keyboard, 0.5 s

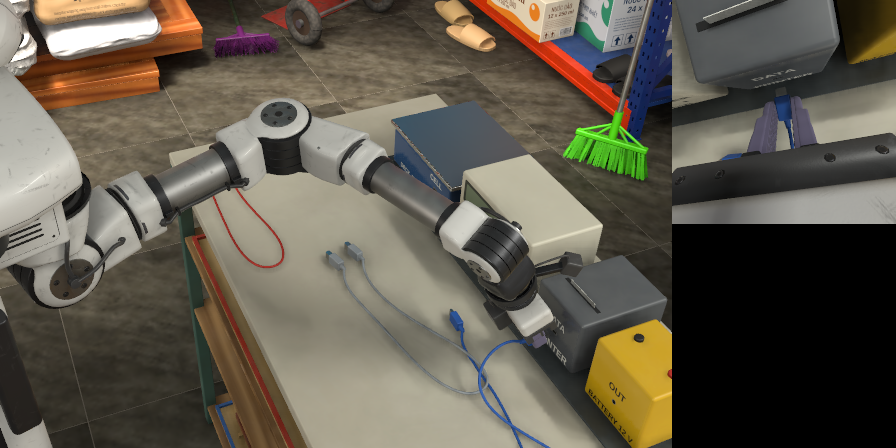R 292 936 906, 38 90 22, 38 7 -92, 17. Base. Camera 999, 0 63 78, 100 0 0

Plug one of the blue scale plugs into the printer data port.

> d16 r1 w6 x17
